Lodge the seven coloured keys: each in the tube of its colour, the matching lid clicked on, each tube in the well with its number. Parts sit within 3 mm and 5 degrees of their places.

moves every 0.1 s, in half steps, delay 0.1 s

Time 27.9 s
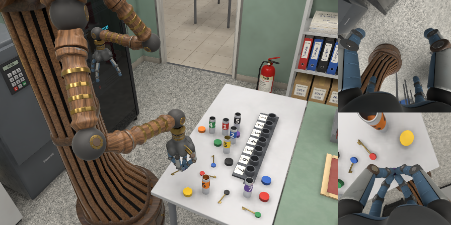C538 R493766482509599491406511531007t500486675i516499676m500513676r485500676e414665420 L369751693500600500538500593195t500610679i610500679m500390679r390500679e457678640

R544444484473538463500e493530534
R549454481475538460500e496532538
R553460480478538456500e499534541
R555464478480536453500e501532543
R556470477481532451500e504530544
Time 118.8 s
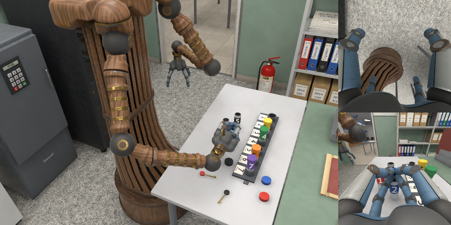C538 R560755534549500587561571465007t500487676i515500676m500514676r485500676e427719474 L496800734500600500578500562195t500610679i610500679m500390679r390500679e546727644

Rt500513491i476500484m500478485r524500484
Rt500501499i493500496m500495497r507500496
Rt500492503i506500502m500508503r494500502
Rt500490504i508500503m500510504r491500503
Rt500490503i510500503m500511504r490500503
Rt500496501i505500501m500505501r495500501
Ri501500500m500501500r499500500
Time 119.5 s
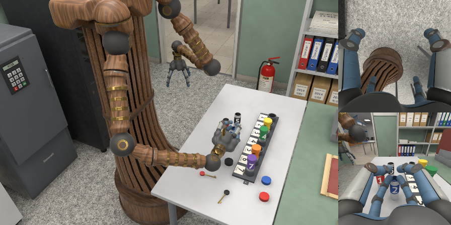C538 R560755534549501587561571465027t500477679i523500679m500523679r477500679e427719474 L496800734500600500578500562195t500610679i610500679m500390679r390500679e546727644

Rt500501500
hold
hold
hold
hold
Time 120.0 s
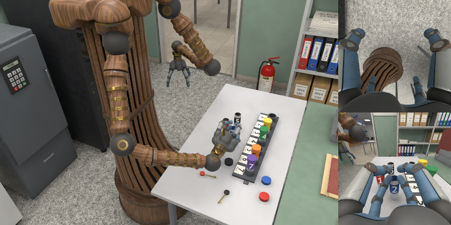C538 R560755534550501587561571465026t500477679i523500679m500523679r477500679e427719474 L496800734500600500578500562195t500610679i610500679m500390679r390500679e546727644

hold
hold
hold
hold
R492474493498500498500t500502500i499500500m500499500r501500500
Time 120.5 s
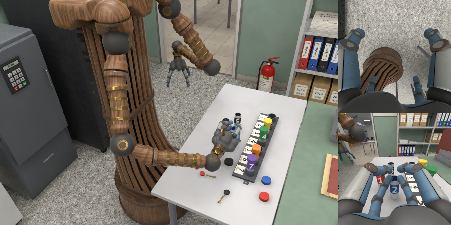C538 R560755534550500587561571465026t500477679i523500679m500523679r477500679e427719474 L496800734500600500578500562195t500610679i610500679m500390679r390500679e546727644

R482450483493500497500t500502499i497500499m500497499r503500499
R463454463474498491500t500508496i489500494m500489494r511500494e460450447
R447472446456496485500t500502499i497500499m500497499r503500499e450428431
R446486442445492483500t500505498i493500497m500493497r507500497
R452492449439488483500t500508496i489500494m500489494r511500494
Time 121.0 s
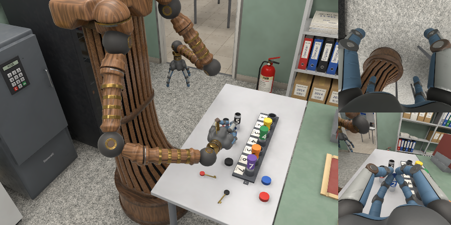C538 R552747525549517585567555450015t500482677i516500676m500517676r483500676e418709464 L496800734500600500578500562195t500610679i610500679m500390679r390500679e546727644

R455496453437484481500t500497502i504500503m500504503r496500503
R455498454437480483500e486394434
R456498456438476487500
R456498456438472489500
R456502456441468490500
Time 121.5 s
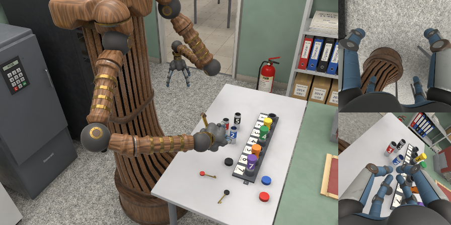C538 R539748511541558571582510444020t500480679i519500679m500520679r480500679e412682446 L496800734500600500578500562195t500610679i610500679m500390679r390500679e546727644

R458504458441464492500i501500500
R459508460444462496500e539392465
R459512460445460500500e549394471
R459516460445458502500e557404479
R459520462448456505500
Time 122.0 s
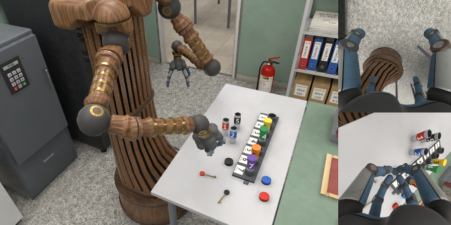C538 R527752497524587542596483480021t500480679i520500679m500520679r480500679e418653435 L496800734500600500578500562195t500610679i610500679m500390679r390500679e546727644

R461526463451454509500
R464534467454452512500
R467548470458456515500
R472558473465462516500e588490508
R480560484476476511500e567508508
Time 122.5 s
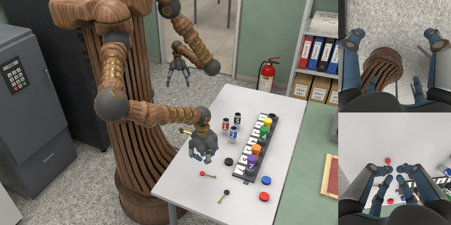C538 R517762486505600508596493528021t500480679i521500679m500520679r480500679e436637434 L496800734500600500578500562195t500610679i610500679m500390679r390500679e546727644

R488552492487488507500
R491530498
hold
R497500503
hold
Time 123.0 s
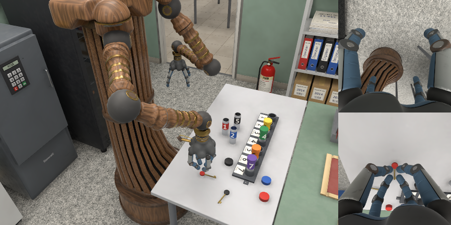C538 R515771484500600500593500537021t500480679i521500679m500520679r480500679e446640435 L496800734500600500578500562195t500610679i610500679m500390679r390500679e546727644

hold
hold
R500498502
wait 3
R498520502
R498542500
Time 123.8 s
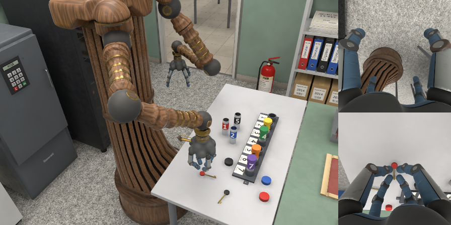C538 R515771484500600500593500536021t500480679i521500679m500520679r480500679e446640435 L496800734500600500578500562195t500610679i610500679m500390679r390500679e546727644

R498548500
R498542500500502500500
R498530502
R498520500
hold
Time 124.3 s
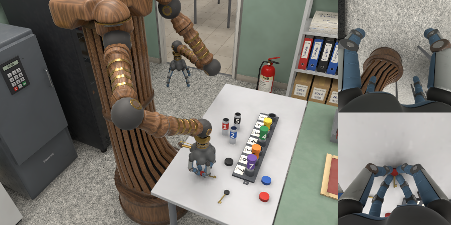C538 R515782484500600500593500536021t500480679i521500679m500520679r480500679e447649436 L496800734500600500578500562195t500610679i610500679m500390679r390500679e546727644

hold
Rt500504498i494500497m500493497r507500497
Rt500514492i479500488m500478488r521500488
Rt500523486i467500478m500466477r534500477
Rt500525484i464500474m500463473r536500473
Rt500520488i471500480m500470479r530500479
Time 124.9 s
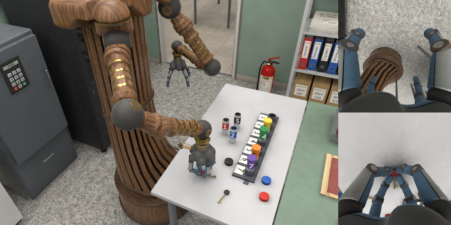C538 R515783484500600500593500536014t500483677i516500676m500516677r484500677e447650436 L496800734500600500578500562195t500610679i610500679m500390679r390500679e546727644

Ri471500479m500472479r529501479
Rt500518488i470500479r530500478
Rt500519487i469500478m500471478r531500477
Ri468500476m500470477r532500476
R498502500
R498478502e499482496
R499446504503504497500e488460492
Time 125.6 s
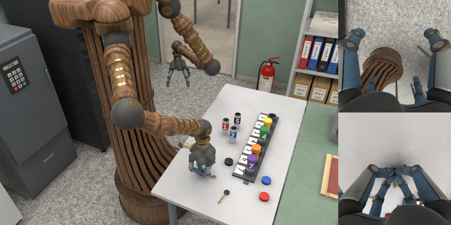C538 R515782484500600500593500536007t500486676i515500676m500513676r485500676e447649436 L496800734500600500578500562195t500610679i610500679m500390679r390500679e546727644

R503418512512518489500e452454488
R506408519521530485500
R510416527529540481500
R515428533537548480500
R521440540543550480500
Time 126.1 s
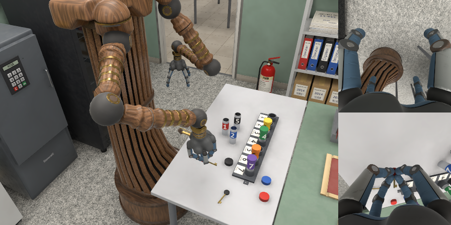C538 R518761489514598515598485510007t500486676i515500676m500513676r485500676e432641434 L496800734500600500578500562195t500610679i610500679m500390679r390500679e546727644

R524450544546548484500e412546511
R527456549548546485500e424556517
R528462555551546489500
R529468557554544492500
R529474559556540494500
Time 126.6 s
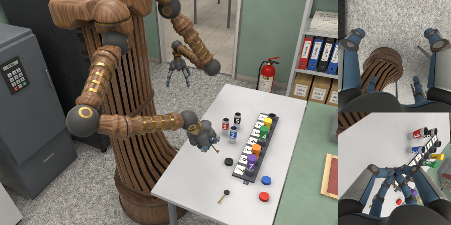C538 R525748504538582543589481458007t500486676i515500676m500513676r485500676e408654437 L496800734500600500578500562195t500610679i610500679m500390679r390500679e546727644

R532478561556538496500
R532480563559534497500
R532484563560530501500
R532488563562528503500e479610562
R531492565562524503500
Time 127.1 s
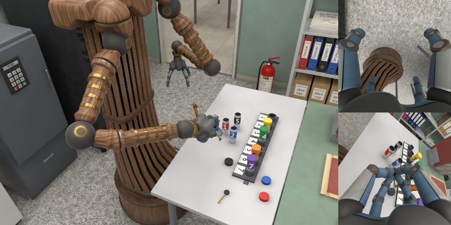C538 R535742521557551565569513429007t500486676i515500676m500513676r485500676e397681449 L496800734500600500578500562195t500610679i610500679m500390679r390500679e546727644

R533494565562520505500
R533496568563516507500
R536498570561512507500
R536498570555508507500
R536498570544504505500
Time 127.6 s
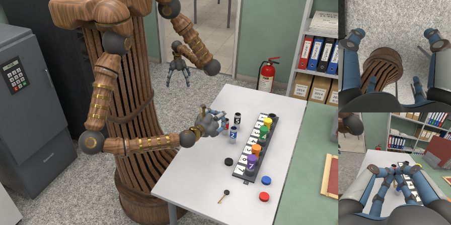C538 R545740540566514574555558440007t500486676i515500676m500513676r485500676e396711472 L496800734500600500578500562195t500610679i610500679m500390679r390500679e546727644

R533498567529502504500
R528500555517502502500
R515500532
R502500510502500500500
R496498501
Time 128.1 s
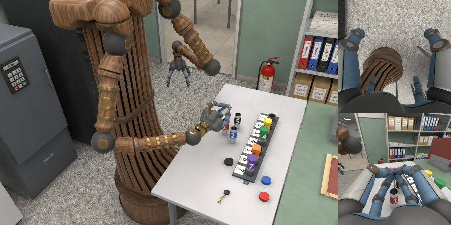C538 R553739553567500574553570452007t500486676i515500676m500513676r485500676e403725486 L496800734500600500578500562195t500610679i610500679m500390679r390500679e547727644

hold
hold
hold
R494512501
R490524502
R490532502500500502500
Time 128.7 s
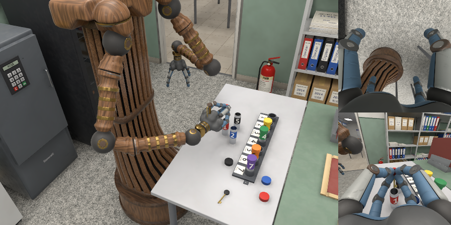C538 R552740553567500574553570453007t500486676i515500676m500513676r485500676e403725487 L496800734500600500578500562195t500610679i610500679m500390679r390500679e546727644

R494536501e504506509
R500540498e507508513
R502538498e510512516
R502534498e507510515
R500528498
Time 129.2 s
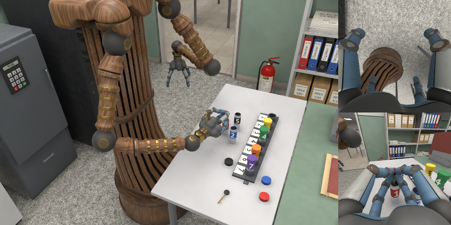C538 R552750553567500574552571453007t500486676i515500676m500513676r485500676e403728491 L496800734500600500578500562195t500610679i610500679m500390679r390500679e546727644

R498516500
R500508500
hold
R498500500
hold
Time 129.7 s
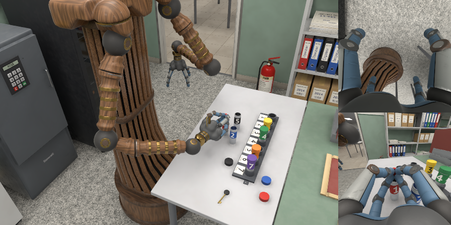C538 R552755553567500574552571453007t500486676i515500676m500513676r485500676e404729493 L496800734500600500578500562195t500610679i610500679m500390679r390500679e546727644

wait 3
Rt500517488i471500479m500473480r529500479
Rt500507495i484500490m500486491r515500490
Rt500496501i501500500m500503500r499500500
Rt500491503i507500503m500510503r492500503
Rt500490504i509500503m500512504r491500503
Rt500494503m500509504
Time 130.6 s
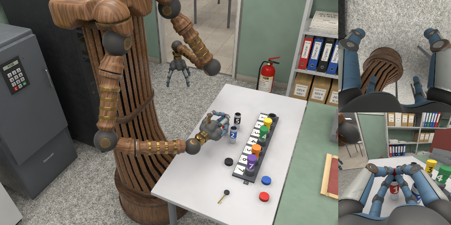C538 R552755553567500574552571453018t500480677i518500677m500518677r482500677e404729493 L496800734500600500578500562195t500610679i610500679m500390679r390500679e546727644

Rt500499501i503500501m500503501r497500501
hold
hold
hold
hold
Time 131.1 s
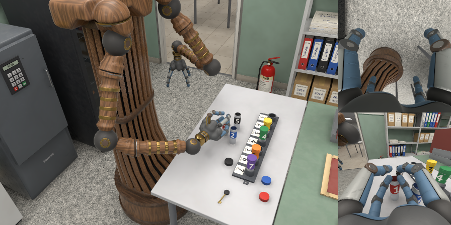C538 R552755553567500574552571453026t500477679i523500679m500523679r477500679e404729493 L496800734500600500578500562195t500610679i610500679m500390679r390500679e546727644

hold
hold
hold
R500472492t500499500i501500500m500501500r499500500
R505450476496500501500t500493500i507500500m500507500r493500500
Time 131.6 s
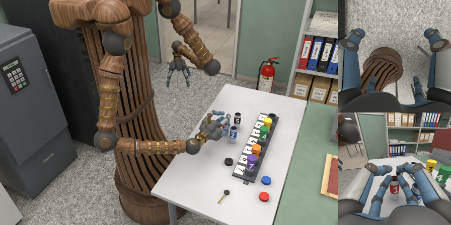C538 R552754553567500574552571453026t500477679i523500679m500523679r477500679e404729493 L496800734500600500578500562195t500610679i610500679m500390679r390500679e546727644

R513454440489500505500t500488500i511500500m500512500r489500500
R521470407479498509500i510500500r490500500
R526482394468498513500e528442412
R526490396461498517500e533438417
R526492402457496518500e539438424
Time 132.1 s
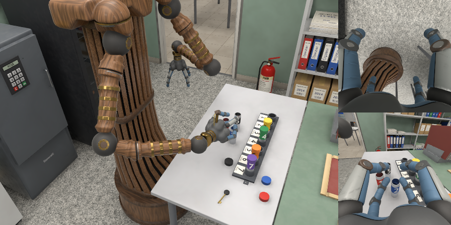C538 R558746532565521573547565440049t500465679i534500679m500534679r466500679e408718475 L496800734500600500578500562195t500610679i610500679m500390679r390500679e546727644

R524492405455496520500e549428424
R527494406456496522500e559406413
R527494406456494522500e571388411
R527494406458492522500e577384422
R527494406458490522500e582386435
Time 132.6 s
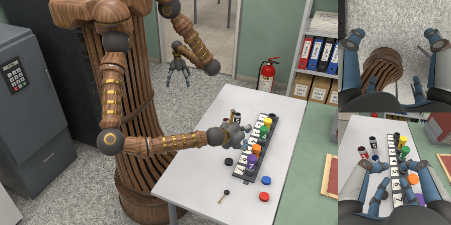C538 R565747504553561560541544420050t500465679i535500679m500535679r465500679e423695452 L496800734500600500578500562195t500610679i610500679m500390679r390500679e546727644

R527494408456488522500e589390450
R529496408456488524500e595394465
R529500408458488525500e600402480
R527506408458488525500e603416494
R527512408459486527500e608428507
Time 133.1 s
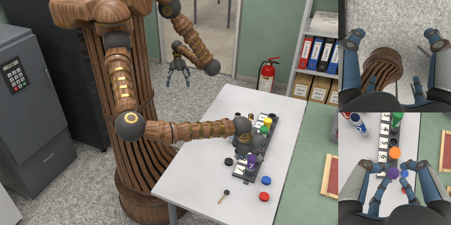C538 R572747477530589535544519412050t500465679i535500679m500535679r465500679e447666440 L496800734500600500578500562195t500610679i610500679m500390679r390500679e546727644

R527518410461486529500e609440519
R527530410463486528500e609458531
R524546411465486526500e609482542
R519568426474490520500e590514546
R511584446482494512500e565538543
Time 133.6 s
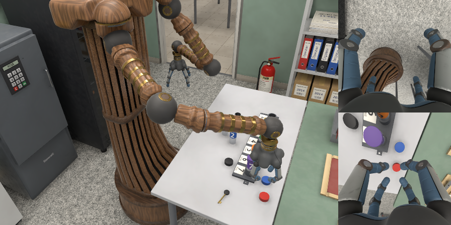C538 R580756451504600505553503415050t500465679i535500679m500535679r465500679e475652446 L496800734500600500578500562195t500610679i610500679m500390679r390500679e546727644

R502582471491498506500e543546536
R496564491e522538524
R492538502
hold
hold
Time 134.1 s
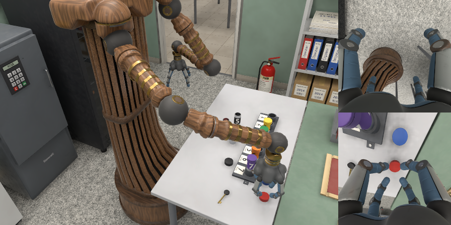C538 R581771445500600500554501416050t500465679i535500679m500535679r465500679e485660453 L496800734500600500578500562195t500610679i610500679m500390679r390500679e546727644

hold
R498500500
hold
R498510500
R500530500498498500500
R500544500
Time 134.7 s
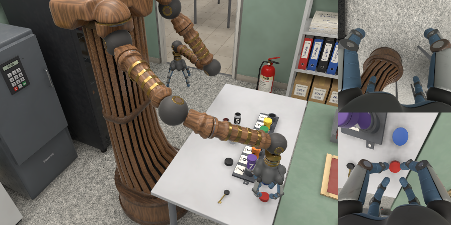C538 R581773445500600500554500416050t500465679i535500679m500535679r465500679e484661453 L496800734500600500578500562195t500610679i610500679m500390679r390500679e546727644

R500544500
R498536500500500498500
R498524500
R498514500
hold
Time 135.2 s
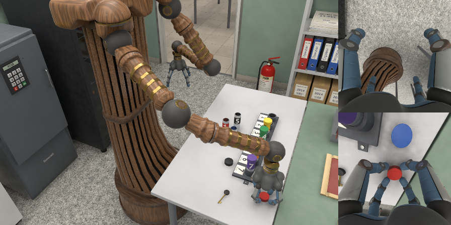C538 R581783445500600500555500416050t500465679i535500679m500535679r465500679e487668457 L496800734500600500578500562195t500610679i610500679m500390679r390500679e546727644

hold
hold
Rt500505500i495500500m500495500r505500500
Rm500490500
Rt500505500i495500500m500495500r505500500
Rt500505500i495500500r505500500
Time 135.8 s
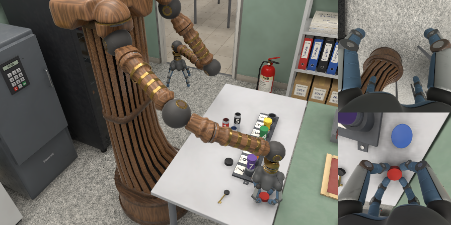C538 R581783445500600500555500416043t500469679i532500679m500531679r468500679e487669458 L496800734500600500578500562195t500610679i610500679m500390679r390500679e546727644

Rt500503498i496500498m500496498r503500498
Rt500507496i490500495m500488495r510500495
Rt500511494i484500492m500482491r516500492
Rt500512495i483500492m500481491r518500492
Rr517500492
hold
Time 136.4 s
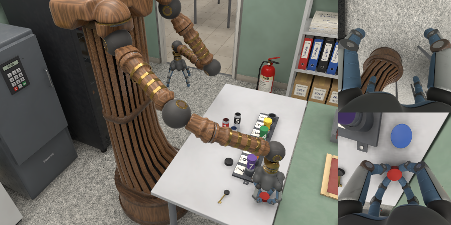C538 R581783445500600499555500416038t500471678i529500678m500529678r471500678e487669458 L496800734500600500578500562195t500610679i610500679m500390679r390500679e546727644

Rt500511495
hold
R496484501
R496456501e497470486
R497420507e491448475
R494394522498500500500e485436470
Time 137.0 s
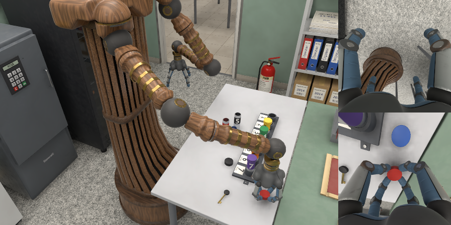C538 R581777445500600499555499416038t500471678i529501678m500529678r471500678e486665456 L496800734500600500578500562195t500610679i610500679m500390679r390500679e546727644

R489384541496500501500e485432470
R485386565497500503500e485428477
R480404586495500503500e497434486
R474428608493500504500e507446496
R472452623493500504500i484499492m501482492r516502492e515464505
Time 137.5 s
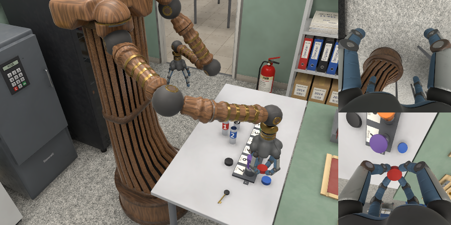C538 R578750461500600494555495417038t500471678i529501678m500529678r471500678e481646448 L496800734500600500578500562195t500610679i610500679m500390679r390500679e546727644

R469472630495500503500e530476514
R467486632495500503500e537486521
R470494634493500504500e547494529
R470498634493500504500e555498535
R467500632495500503500e558504541
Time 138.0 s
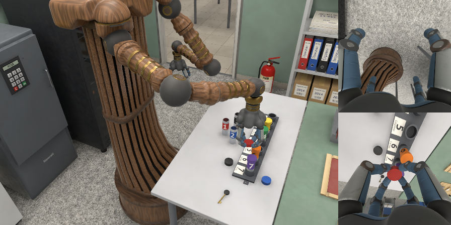C538 R570744496498599486555489417038t500471678i529500678m500529678r471500678e488638451 L496800734500600500578500562195t500610679i610500679m500390679r390500679e546727644

R467500632495500503500e564508549
R467500632493500504500e570512558
R467500632493500504500e571514564
R467500630494500501500e571512571
R468500626494500501500e567512573
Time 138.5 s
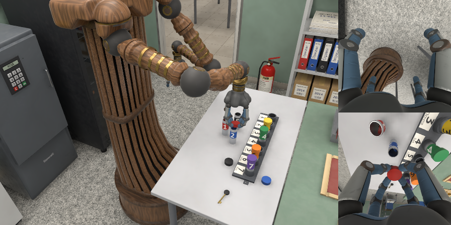C538 R562744532496598479555484418038t500471678i529500678m500529678r471500678e505640465 L496800734500600500578500562195t500610679i610500679m500390679r390500679e546727644

R471500619497500503500e562520577
R475510593498500502500e547526565
R484526557e528524543
R489530525e511526520
R495514505e504512509
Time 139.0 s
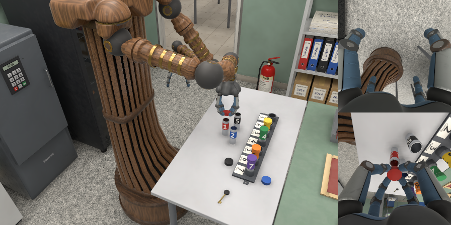C538 R556748557495597475555482419038t500471678i529500678m500529678r471500678e520645483 L496800734500600500578500562195t500610679i610500679m500390679r390500679e546727644

Re500504502
R498498500
hold
R498506502t500518491i474500486m500472485r526500487
R501522504t500525485i464500477m500462476r536500478
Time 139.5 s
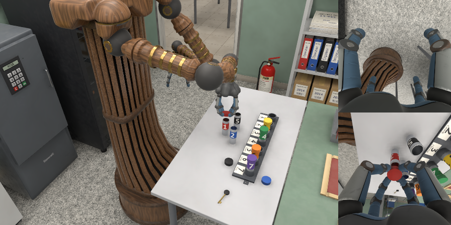C538 R556750557495597476555483418038t500471678i529500678m500529678r471500678e520646484 L496800734500600500578500562195t500610679i610500679m500390679r390500679e546727644

R500532502t500526485i463500476m500462475r536500477
R498528500
R498518498
R496510499
R496504499
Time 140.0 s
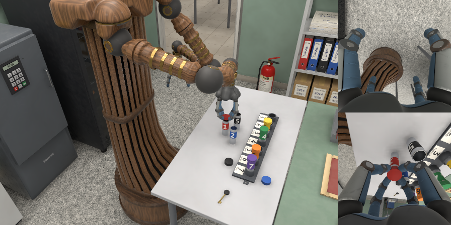C538 R556756558495597476555483418037t500472678i528500678m500528678r472500678e520651485 L496800734500600500578500562195t500610679i610500679m500390679r390500679e546727644

R497500495
R496500493503500497500
R496500493507500496500e487496480
R496500493516500497500
R496500491523500495500
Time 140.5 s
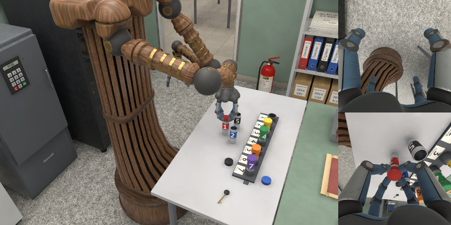C538 R556757557496598480555485418037t500472678i528500678m500528678r472500678e519651483 L496800734500600500578500562195t500610679i610500679m500390679r390500679e546727644

R494502493525500494500
R496502493523500495500
R497508497518500496500
R498516500510500498500r536502477
R498524502e496514501
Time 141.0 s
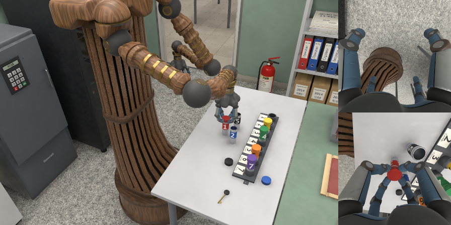C538 R556759556500600499555499416037t500472678i528500678m500528678r472500678e507656470 L496800734500600500578500562195t500610679i610500679m500390679r390500679e546727644

R498532500e501514506
R496532499
Rr536500477
R498528498
hold
